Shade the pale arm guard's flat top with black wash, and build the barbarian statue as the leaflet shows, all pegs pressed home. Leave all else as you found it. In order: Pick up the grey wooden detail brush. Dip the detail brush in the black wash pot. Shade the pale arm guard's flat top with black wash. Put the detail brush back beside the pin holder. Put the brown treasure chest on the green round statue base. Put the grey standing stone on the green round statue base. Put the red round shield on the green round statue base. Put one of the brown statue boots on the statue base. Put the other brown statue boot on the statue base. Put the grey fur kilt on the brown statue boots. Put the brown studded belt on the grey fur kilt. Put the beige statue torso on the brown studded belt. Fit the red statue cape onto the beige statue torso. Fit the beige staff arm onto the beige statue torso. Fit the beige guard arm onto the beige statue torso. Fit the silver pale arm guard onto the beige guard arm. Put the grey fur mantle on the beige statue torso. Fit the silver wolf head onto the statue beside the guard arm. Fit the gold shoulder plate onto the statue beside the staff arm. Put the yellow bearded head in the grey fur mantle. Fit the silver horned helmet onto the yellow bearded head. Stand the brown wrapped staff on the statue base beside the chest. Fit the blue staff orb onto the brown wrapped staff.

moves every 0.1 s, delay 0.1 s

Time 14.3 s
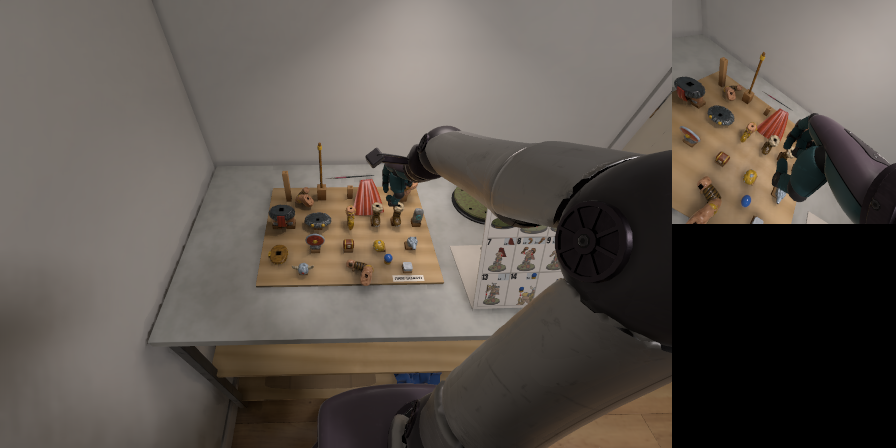C549 R530623377488599498490500599007t518531606i518563608m506543575r490540566l478539559e543533271

hold
R499502505
R497505512
R494511526
R490518539500500501500
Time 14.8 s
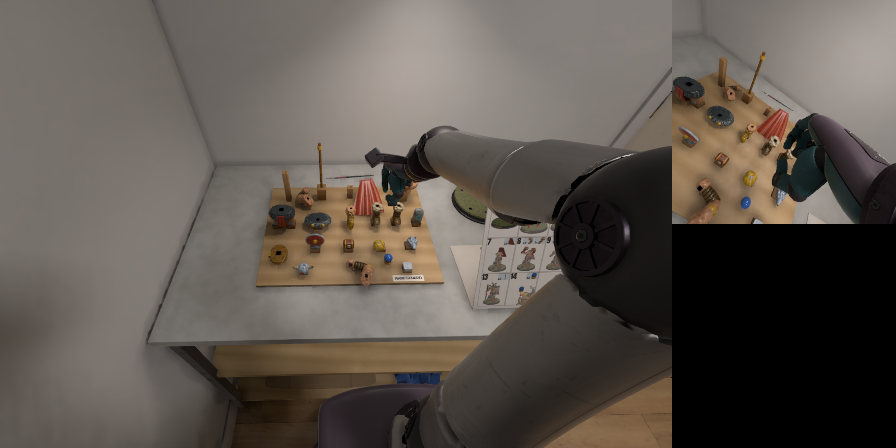C548 R532620385488599498490500599007t518531606i518563608m506543575r490540566l478539559e547529281

R487523552
R485526559500500502500
R484528563
R484528564
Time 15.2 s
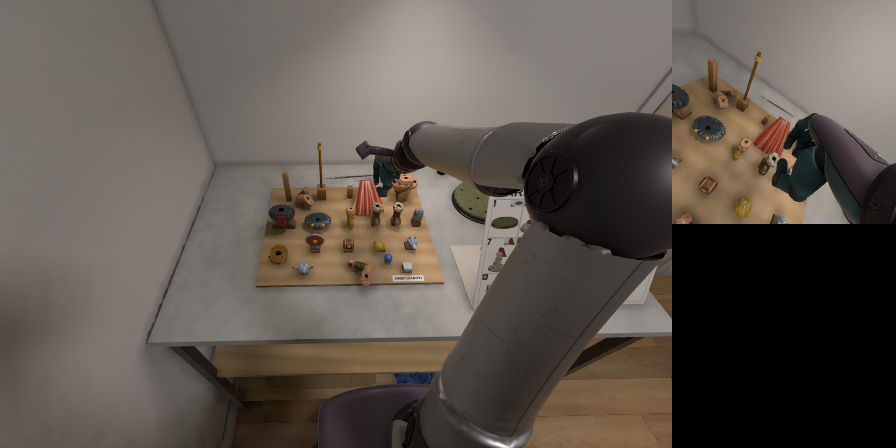C549 R524633399486599498489501599007t518531606i518563608m506543575r490540566l478539559e548540296

R484528564501500501500
R483528564
R484528564501501502500
R484528564
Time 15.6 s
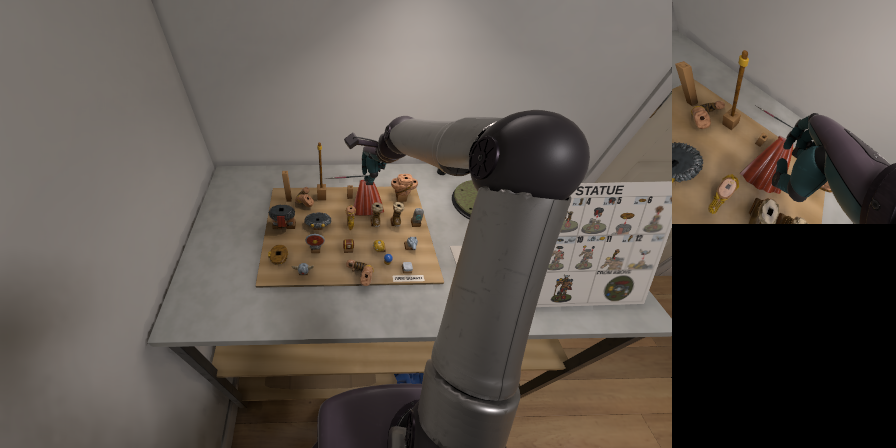C549 R520641418486599497489501599007t518531606i518563608m506543575r490540566l478539559e545553316

R484528564
R484527562501500501500
R485525557
R488522550501500501500
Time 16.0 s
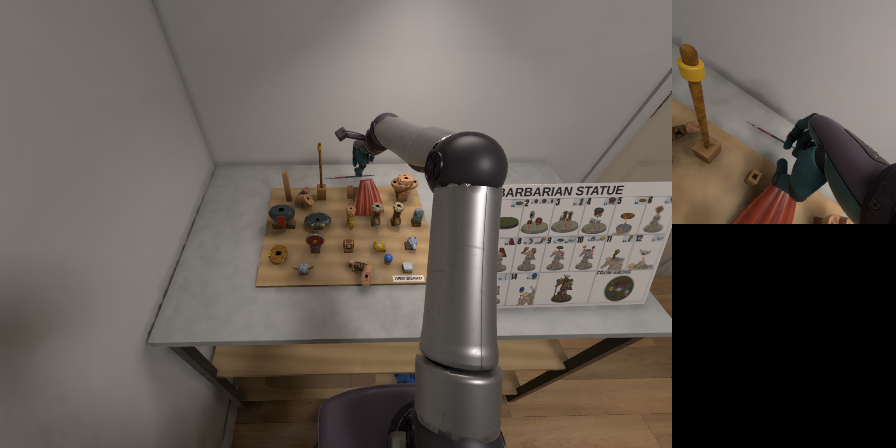C549 R514651440484599497490501599007t518531606i518563608m506543575r490540566l478539559e541572333

R492521537
R496520526
R499520514501500501500
R501520507
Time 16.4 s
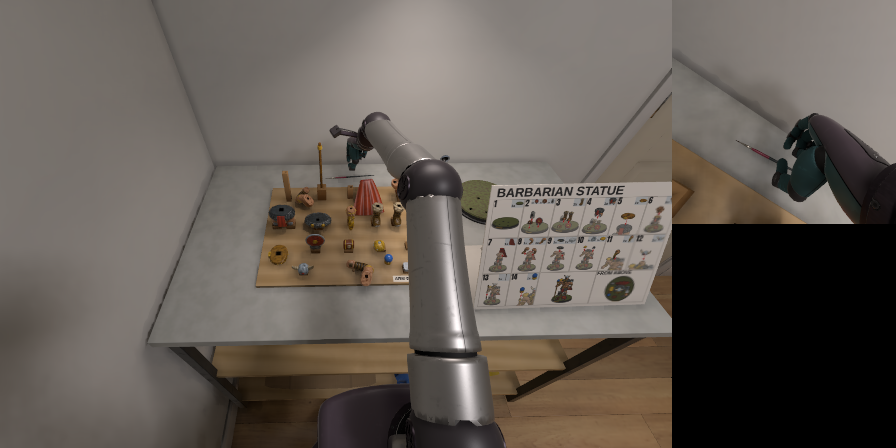C549 R512659452484599497490501599007t518531606i518563608m506543575r490540566l478539559e538588341

R501516502
R501510500
R501505499
hold
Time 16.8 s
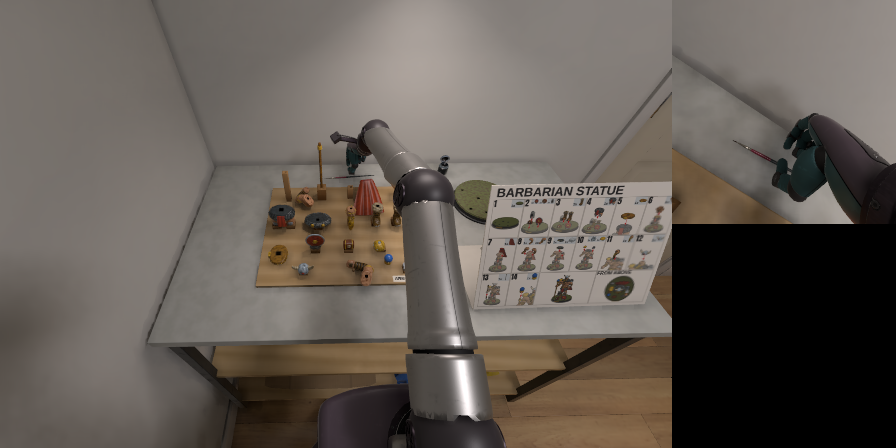C549 R511663453483599498489500599007t518531606i518563608m506543575r490540566l478539559e538591342

hold
hold
hold
R501501499
R501503499
